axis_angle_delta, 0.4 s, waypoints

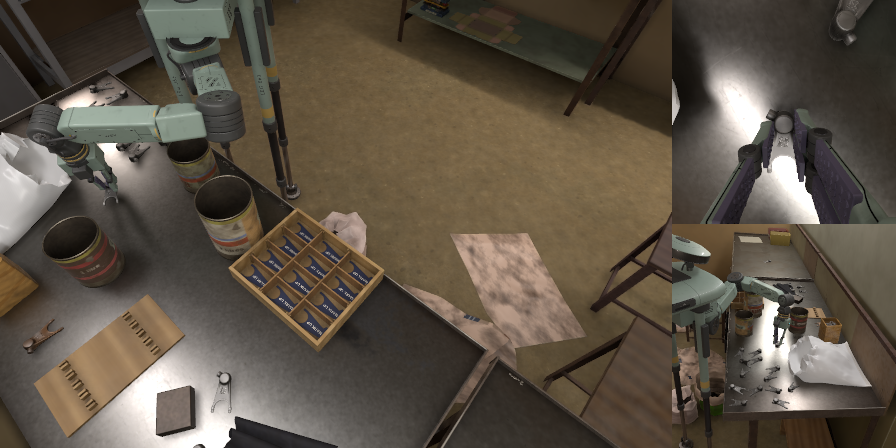R 531 -247 38, -20 -5 -98, -24 97 0, 19. Base. Camera 1240 362 840, -57 1 -82, 3 100 -1

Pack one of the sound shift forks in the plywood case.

position: 0.6 0.5 4.6; rotation: 0.17 -0.11 0.98 5.2; gripper: 0.9
base: 0.0 0.0 0.0
